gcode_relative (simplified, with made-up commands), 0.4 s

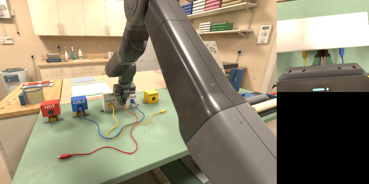R 748 143 936, 36 10 -93, 25 -97 0, 13. Camera -7 189 1260, 93 -17 -33, -18 -98 0

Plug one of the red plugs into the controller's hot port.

G91 G1 X-9.6 Y-1.9 Z-1.6 A0.0 B0.0 C0.0 S0.0
